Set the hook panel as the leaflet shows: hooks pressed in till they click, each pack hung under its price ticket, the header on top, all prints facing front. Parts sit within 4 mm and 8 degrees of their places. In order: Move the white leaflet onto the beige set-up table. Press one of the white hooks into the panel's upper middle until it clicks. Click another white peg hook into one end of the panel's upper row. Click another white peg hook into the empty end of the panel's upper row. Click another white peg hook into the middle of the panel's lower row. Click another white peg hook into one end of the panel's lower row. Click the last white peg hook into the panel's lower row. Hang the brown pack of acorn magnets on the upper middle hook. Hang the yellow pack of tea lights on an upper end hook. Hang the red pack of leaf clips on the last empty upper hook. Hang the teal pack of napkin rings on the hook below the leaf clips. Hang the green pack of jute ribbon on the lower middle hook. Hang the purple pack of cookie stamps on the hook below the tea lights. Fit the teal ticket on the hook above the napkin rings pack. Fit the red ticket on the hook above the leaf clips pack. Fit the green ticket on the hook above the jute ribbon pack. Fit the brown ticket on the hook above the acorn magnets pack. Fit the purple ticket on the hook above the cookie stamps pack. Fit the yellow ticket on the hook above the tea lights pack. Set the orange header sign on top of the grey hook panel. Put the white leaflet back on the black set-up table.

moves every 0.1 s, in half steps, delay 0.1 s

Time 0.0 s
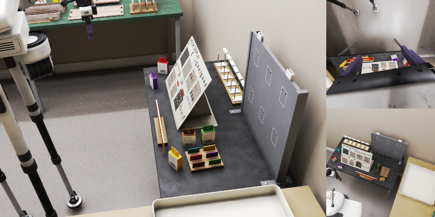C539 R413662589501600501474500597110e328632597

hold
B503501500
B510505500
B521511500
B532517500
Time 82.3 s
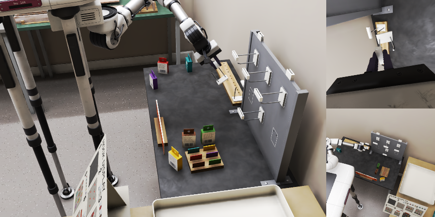C539 R556708581556579525423561483015e488636645

R492502422506498462500
R496506429506498462500
R498508436509498461500e571510412
R501512441511498461500e570508405
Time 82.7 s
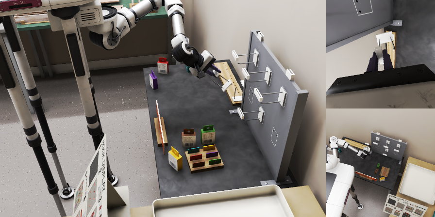C539 R554708566575560529442580485015e503640630

R503516446511498461500e565504393
R506520451510498463500e558508384
R507520454510498463500e551510380
R508522456512498464500e542520379
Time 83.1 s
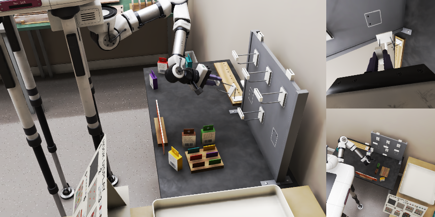C539 R555712555587536533465593490015e515641607

R508522458512498464500e534526379
R508526458511498466500e523512360
R514520465508498469500e511494360
R526512473506500475500e501496391
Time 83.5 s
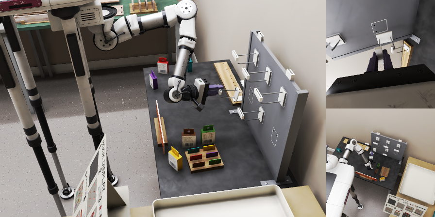C539 R557717546593511536490599498015e520644580

R534506488504498482500e499502441
R533504496
R525502500501500498500
R513500500
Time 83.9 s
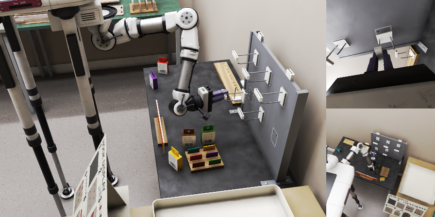C539 R563718544593500538500600500015e520644572

hold
hold
hold
hold
R506500500
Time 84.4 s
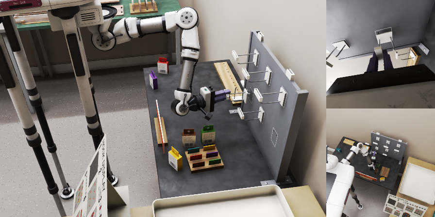C539 R564718544593500537500600500015e520644572

R513502500499498497500
R516502501
R515502501
R514500503
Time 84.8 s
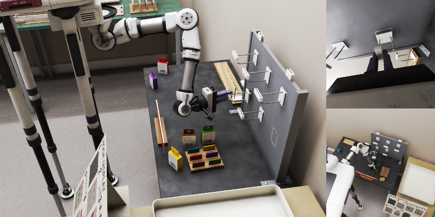C539 R567718544593499538501600500015e520645572

R512498502
hold
hold
R500500500
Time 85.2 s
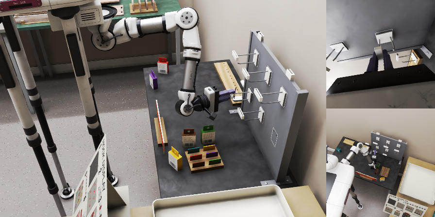C539 R568718544593499538501600500015e520644573

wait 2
R504500499
R510500501
R516500503
R518500504
R522500503
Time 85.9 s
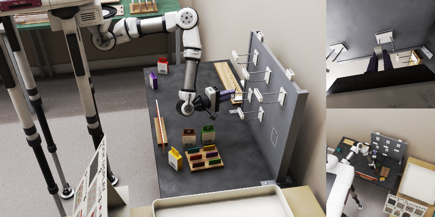C539 R569718544593499538501600500015e520644573

R526500504
R526500504
R524500504
R516500503
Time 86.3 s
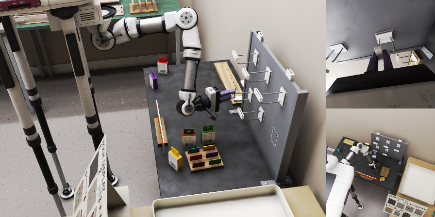C539 R569718544593499538501600500015e520645573

R508500503
R497500501
R492500499
R490500499
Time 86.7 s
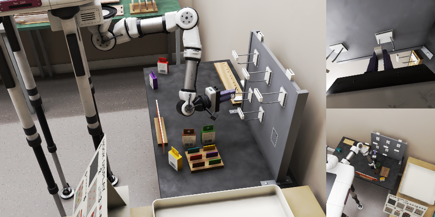C539 R569718544593499538501600500015e520644573

hold
hold
R496500501
R500500500500500500523
hold
